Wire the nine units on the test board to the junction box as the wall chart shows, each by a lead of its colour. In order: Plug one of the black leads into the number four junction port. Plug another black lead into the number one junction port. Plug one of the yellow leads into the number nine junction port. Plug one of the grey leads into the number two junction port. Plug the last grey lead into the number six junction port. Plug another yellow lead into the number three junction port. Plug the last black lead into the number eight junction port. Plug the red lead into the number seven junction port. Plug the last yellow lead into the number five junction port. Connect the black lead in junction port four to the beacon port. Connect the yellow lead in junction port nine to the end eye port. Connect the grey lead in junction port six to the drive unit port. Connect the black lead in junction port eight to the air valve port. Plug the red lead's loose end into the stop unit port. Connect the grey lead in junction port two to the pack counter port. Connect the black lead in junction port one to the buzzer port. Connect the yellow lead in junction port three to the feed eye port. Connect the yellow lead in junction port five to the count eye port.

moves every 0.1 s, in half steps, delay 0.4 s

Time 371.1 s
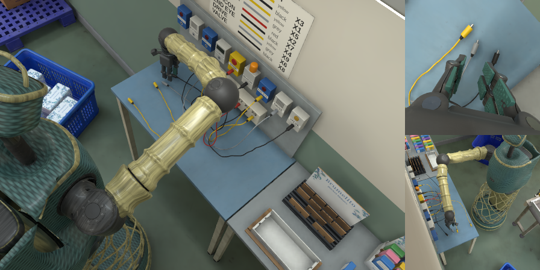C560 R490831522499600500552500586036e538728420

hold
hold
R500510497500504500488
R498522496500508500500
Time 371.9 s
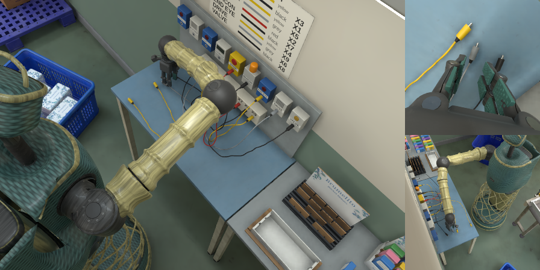C560 R490840523499600501553500585031e537734422

R500514500e502512501
hold
hold
R498498499500502500476
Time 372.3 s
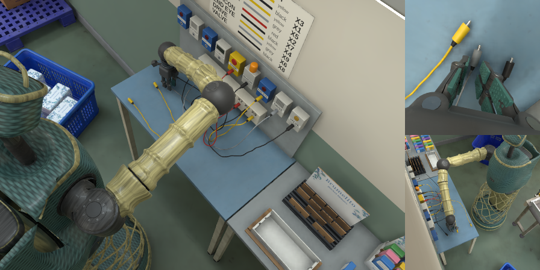C560 R489849522499600500559500581024e536738424

hold
hold
hold
hold
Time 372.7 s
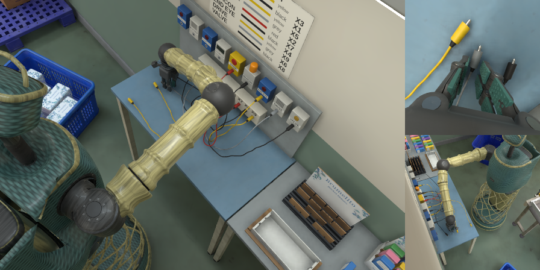C560 R489850522499600500559500581024e536739424

hold
R500486500
R500470500
R501444498500504500500
R504418495500512500500e507452480
R510392493500534500500e510436470
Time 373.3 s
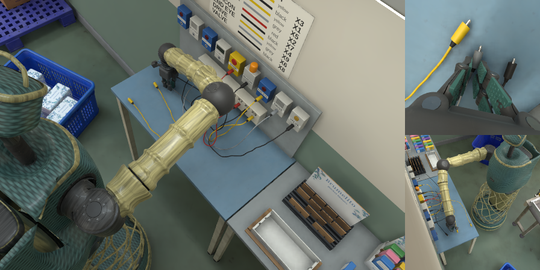C560 R489850522499600500559500580013e536739424

R515380486500558500500e509424464
R515378486500574500500e502416464
R514384488502582501500e495416466
R516390489502584501500e491418466
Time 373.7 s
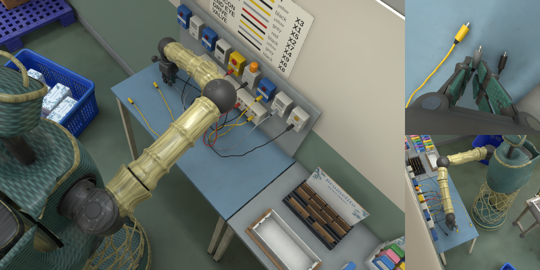C560 R490838521500600501563499578013e537731421

R517396488500584500500e487422468
R523400482500584500500e487426463
R534404478501582498500e491428456
R552418467501580498500e499436447
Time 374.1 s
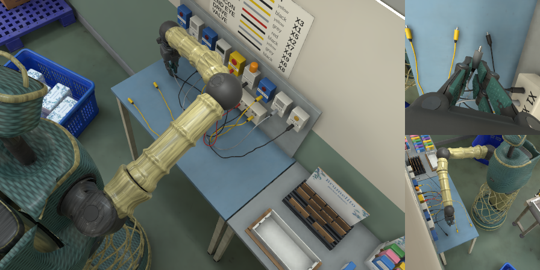C560 R493812519500600503594499535013e538713413

R571438458502578501500e511446438
R591468448502570501500e522464434
R603496445500560500500e531484435
R597518460500536500500e533504452
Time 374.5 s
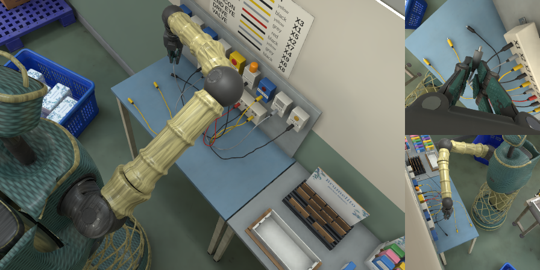C560 R499789515502600503596499472013e536696404

R583528479500514500500e530518473
R556526495e520520490
R532518501
R512508501
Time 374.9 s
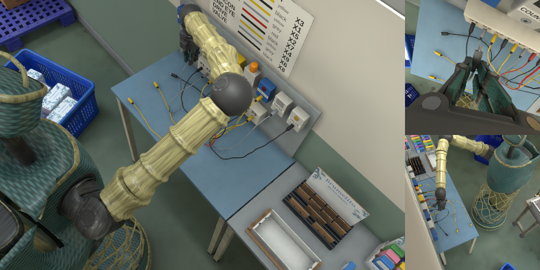C560 R518781504503600503568500427013e540688390

R501502498
hold
hold
R506498512
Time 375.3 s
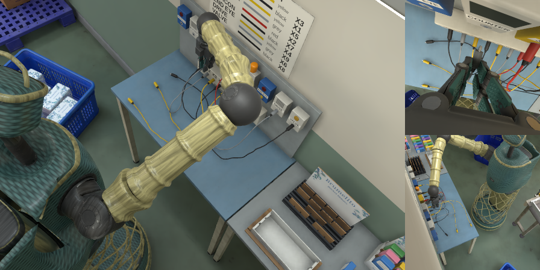C560 R531787501503600503563500422013e545692386

R513496520
R514498521
R515500516
R514500511
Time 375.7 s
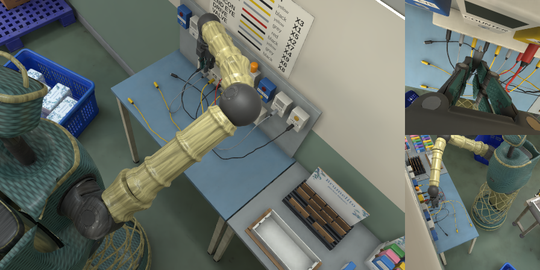C560 R532787501503600503563500422013e545692386

R511500508
R512498511
R514498511e504512508
R516498512
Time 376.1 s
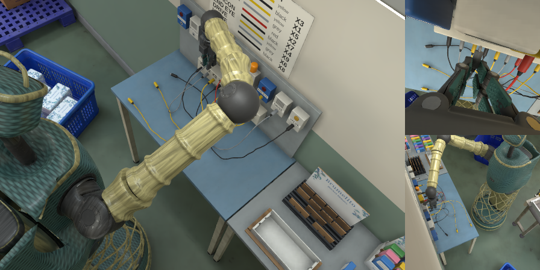C560 R535787505503600503563500423013e544693389

R516498512
hold
hold
R502500501
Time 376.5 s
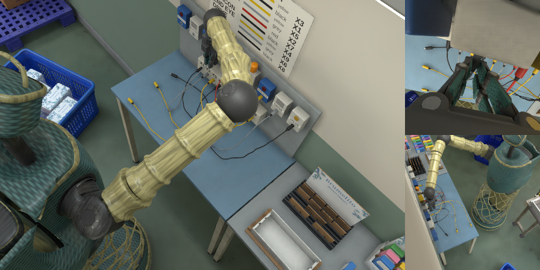C560 R537787507502600502563500423013e545695391

R498500496
R496500495
hold
hold
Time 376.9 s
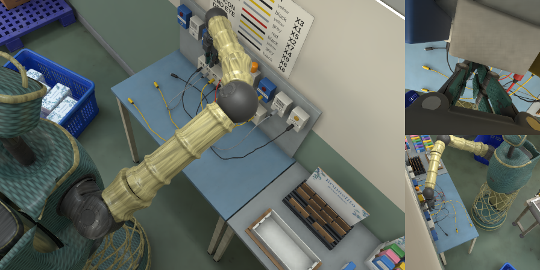C560 R538787508502600502563500423013e545696391

R498498499497500500514
R502498501
hold
hold
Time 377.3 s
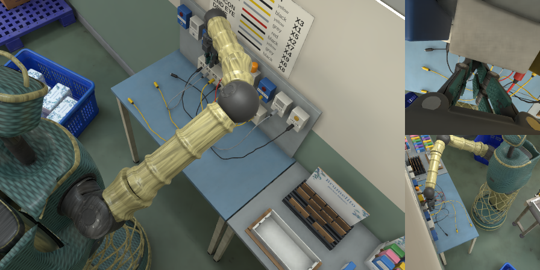C560 R538787508503600503564500423013e545695390

R492492494
R484480488
R470464480
R452456477500498500508e495472476
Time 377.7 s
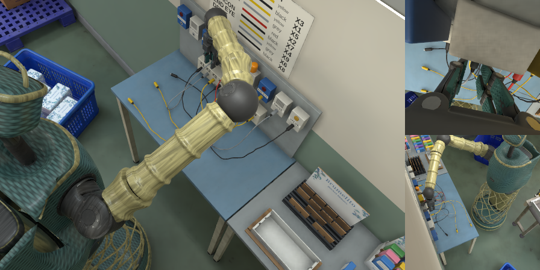C560 R538787508503600502564500423028e544695391

R430466487500484500500
R412480507500468500500
R404494538497448500500e475506546
R407502565497432500500e473528570
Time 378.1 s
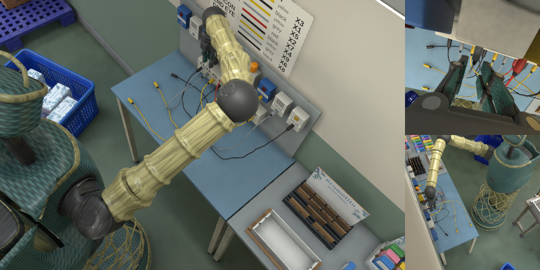C560 R535783505503600502564500423028e543692389

R426514579497426500500e473544580
R448524581497426500500e476554579
R465548571499424502500e485564571
R474572558499422502500e492574561
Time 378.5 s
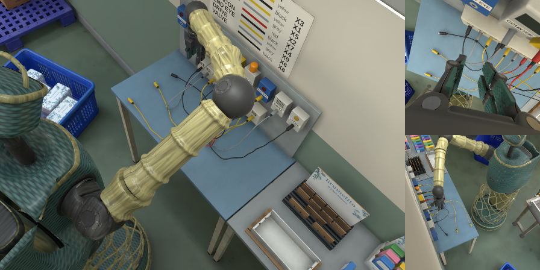C560 R517777507503600503580499440036e540689392

R485590544500420500500e499576549
R492598531500420500500e504576538
R495606524500420500500e508580533
R497612518500422500500e509582529
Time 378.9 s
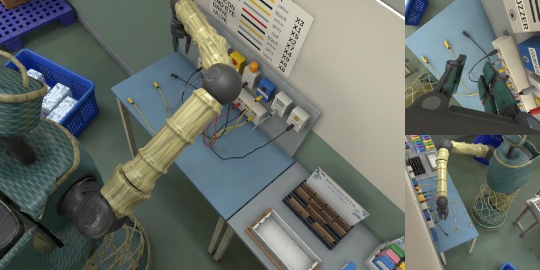C560 R504783524501600502600499494036e534700409

R500620517500430500500e505584526
R500620517500442500500e498578526
R499606514500464500500e494568525
R498586509501486498500e495552516
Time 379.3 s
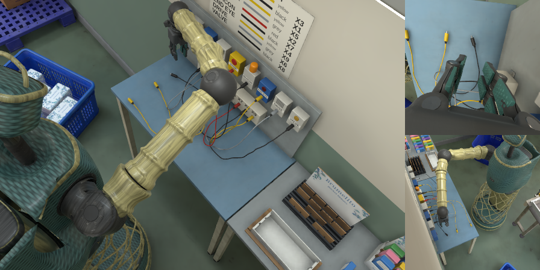C560 R501804532500600501585500553036e534718419

R501560506
R500536503502500501500
R499514502
R500504500
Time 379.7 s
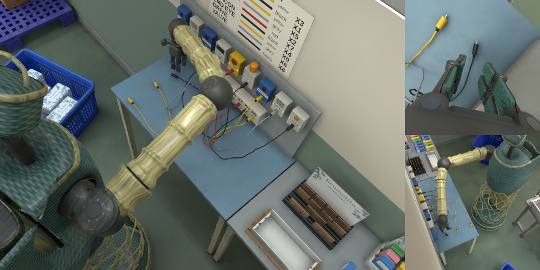C560 R501829535499600500555501584036e534735426

hold
hold
R500510497501500498489
R500522497
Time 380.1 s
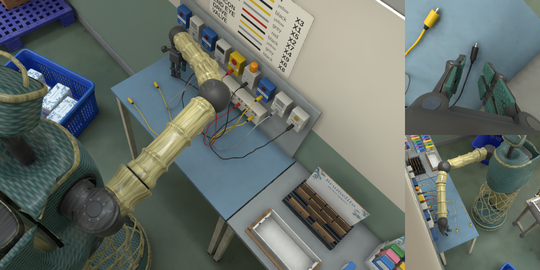C560 R501839536499600500553500585036e533740427

R498536499
R498546499
R498542499e498526506
R500526500e500520503
R500512500e500514503
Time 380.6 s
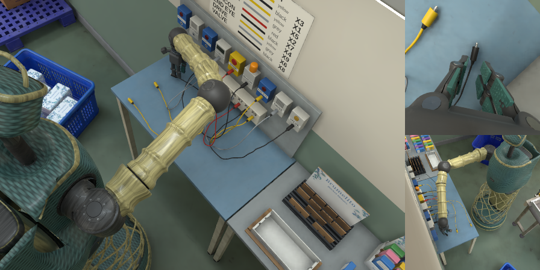C560 R501841536500600501553499585024e533741428

R498502499e501502498
hold
hold
hold
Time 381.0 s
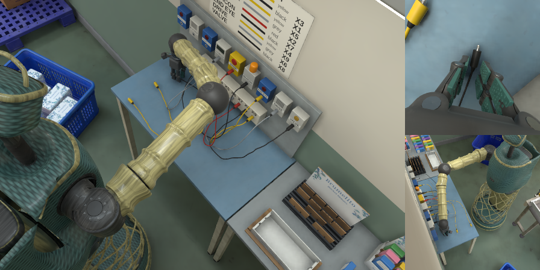C560 R500850536500600501553500585025e532746429

R500500500500498500476
hold
hold
hold
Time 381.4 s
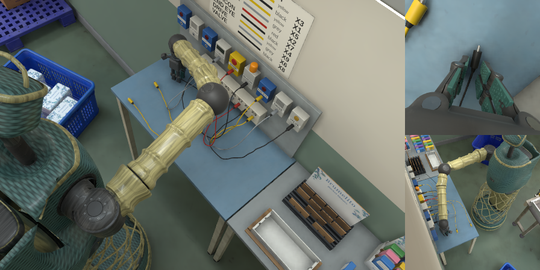C560 R500850536500600501553499585025e532746429

hold
hold
R497488498
R495472496500502500500
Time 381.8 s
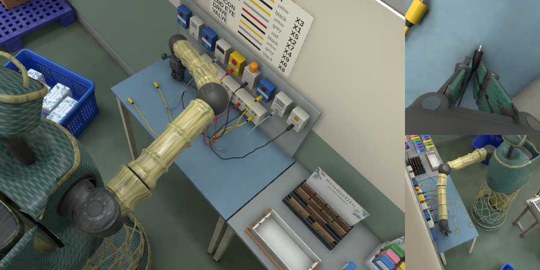C560 R500850536500600501553499585014e532746429

R490448493500512500500
R488428489500526500500e507454488
R488414489500548500500e506442482
R490412490502570501500e500436487
R492418494502580501500e495436486
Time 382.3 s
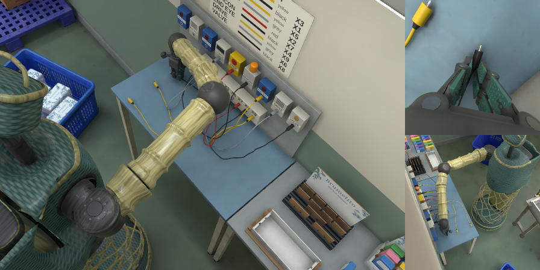C560 R500846535500600501554499584014e533744428

R492426494502580501500e491438488
R493430492500580500500e488440489
R493432492500580500500e486440489
R495432494502580501500e483440490
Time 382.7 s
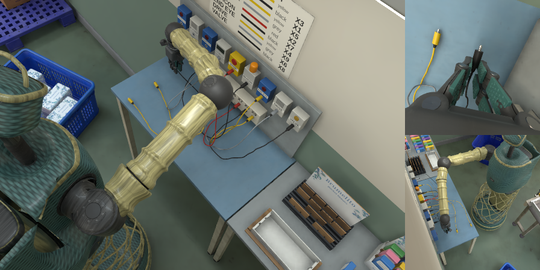C560 R497827533500600502584498554014e534731425

R494430495502580501500e480438487
R494426495502580501500e477438488
R495424494502578501500e475436486
R501420498500570500500e475442486
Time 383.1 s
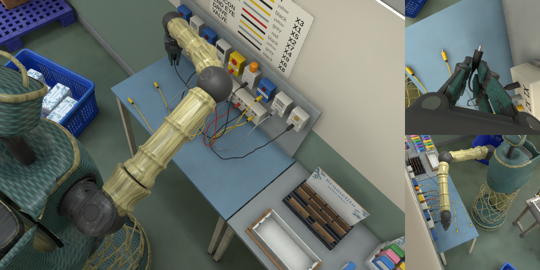C560 R496812532501600503600499495014e531717422

R510422503500560500500e478454489
R526448512500536500500e488480496
R537478520500514500500e496502505
R536500522e501514508
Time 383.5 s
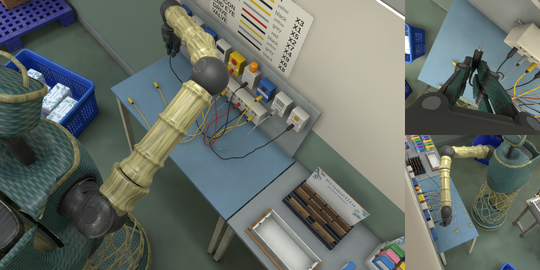C560 R495795530502600503579500439014e526703419

R525510516e503516510
R510508507
hold
hold
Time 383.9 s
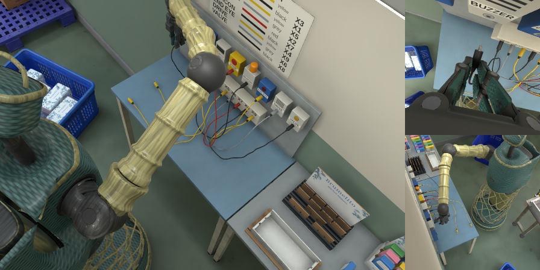C560 R501786534503600502563500422014e524698418

hold
hold
R507498510
R514496518
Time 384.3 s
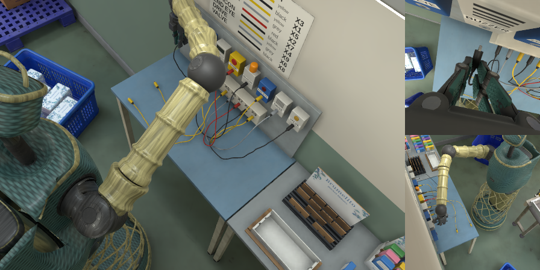C560 R503787535503600502563500422014e524700419

R516498519
R515498516
R512498511
R511500508
R513500510
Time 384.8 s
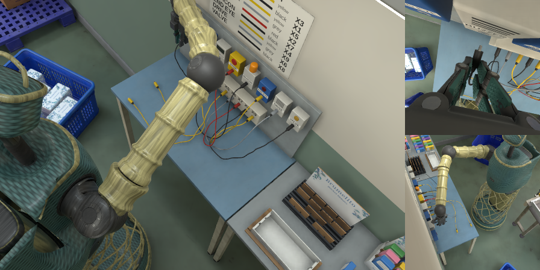C560 R505787537503600502563500422014e523701420

R516500512
R516500512
R516500512
hold
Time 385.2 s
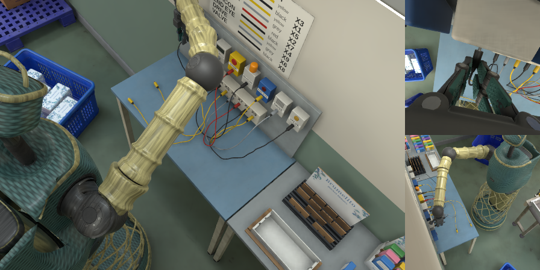C560 R508787540503600502563500423014e522703422

Re504504498
R503500500
R498500496
R496500495
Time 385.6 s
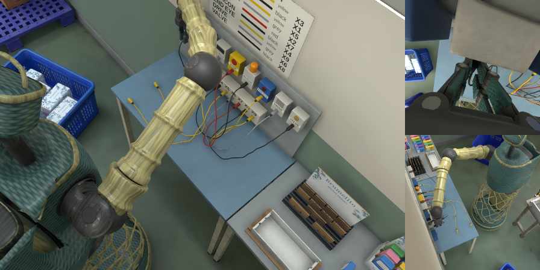C560 R510786542502600502563500423014e522705424

hold
hold
R500498497500500500514
R503498500
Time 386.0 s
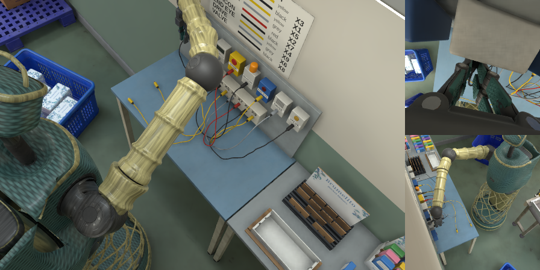C560 R510787541503600503564500423013e522704423

hold
R499500502
R492492497
R484480488
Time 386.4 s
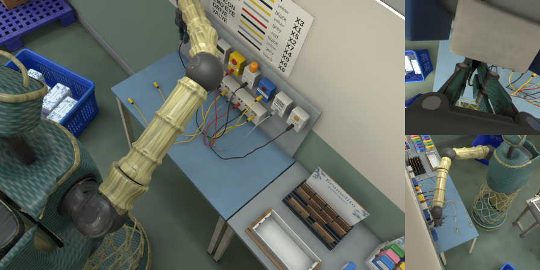C560 R510787541503600503564500423017e522704423

R467464473
R451458461497494500508e503462472
R431470449497478500500e509466467
R415498440497460500500e514474468
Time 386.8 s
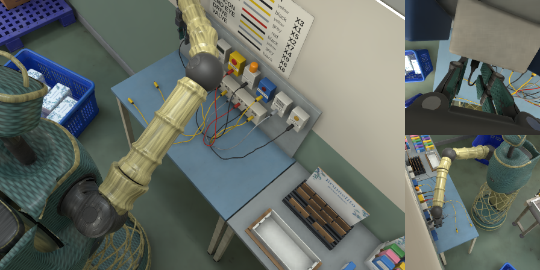C560 R509786541503600503564500423028e522703422

R412528437497442500500e518490476
R414554441497428500500e521512488
R432584454496420502500e525538504
R453604470496418502500e528560516
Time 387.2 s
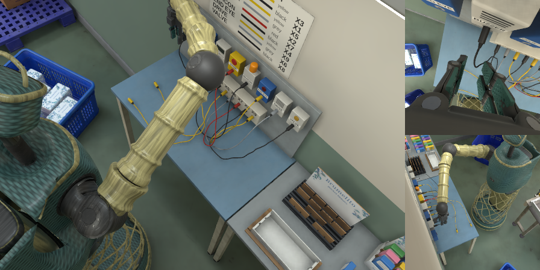C560 R499779533503600503569500428036e523696417

R475618484496420502500e528576523
R488624493496422502500e524586528
R496624499497430500500e519588529
R497622500499440502500e513582527
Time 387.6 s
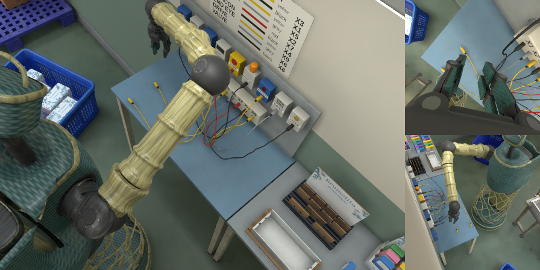C560 R481790521502600503596499472036e527697414

R497608500499462502500e506568522
R500588500500484500500e501552518
R502560501501494498500e499532512
R500534500e501520506
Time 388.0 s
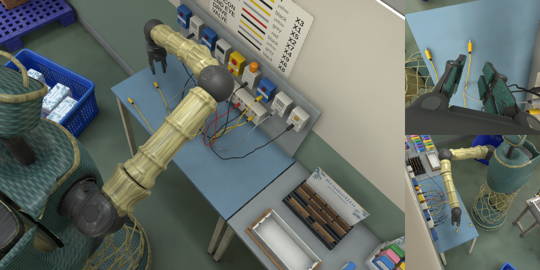C560 R478817518500600501595499530036e532715420

R500514500e502508501
hold
R498500499
hold
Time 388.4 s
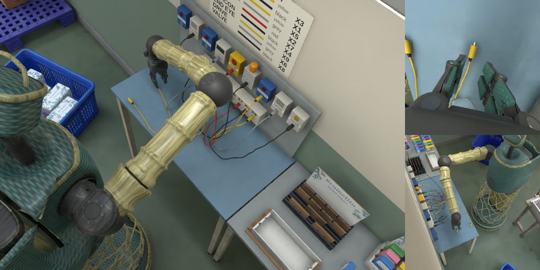C560 R477837518500600500588500547036e532727425

R498500499500500500488
R498508499
R496520499
R492538497500498500500
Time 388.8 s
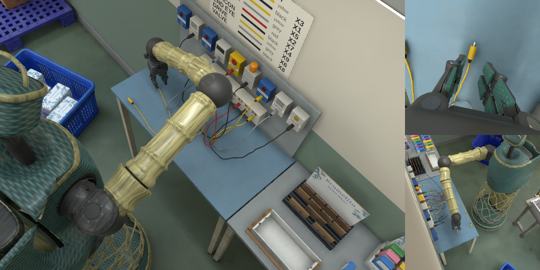C560 R477839518500600501588500547036e533729425

R494548495
R497540498e501526506
R498526499
hold
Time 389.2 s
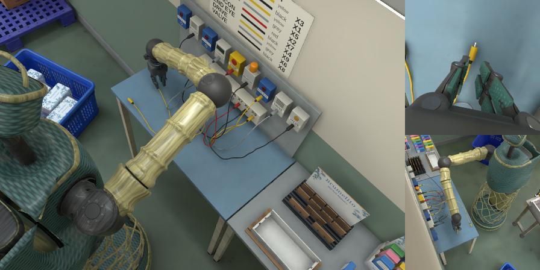C560 R477841518500600501588500547024e532729425

R500502500
hold
R500500500500500500476
hold
